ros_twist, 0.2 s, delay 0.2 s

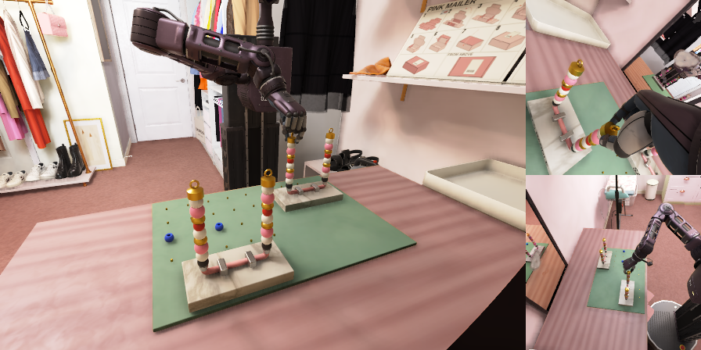R 454 -109 194, 1 1 -100, 91 42 1, 9, tips 14 25 104, 13 54 105, 6 38 52, -9 36 47, -18 35 42. Base. Camera 993 -434 370, -83 38 -41, 41 91 1

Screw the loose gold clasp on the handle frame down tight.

twist: {linear: {x: 0.000, y: 0.000, z: 0.000}, angular: {x: -0.03, y: 0.03, z: -0.09}}
gripper: {position: 0.000}
thumb: {thumb_x: 0.000, thumb_y: 0.000, thumb_z: 0.000}
index: {index_x: 0.000, index_y: 0.000, index_z: 0.000}
middle: {middle_x: 0.000, middle_y: 0.000, middle_z: 0.000}
ring: {ring_x: 0.000, ring_y: 0.000, ring_z: 0.000}
little: {little_x: 0.000, little_y: 0.000, little_z: 0.000}
cmd_vel: {linear: {x: 0.000, y: 0.000}, angular: {z: 0.00}}
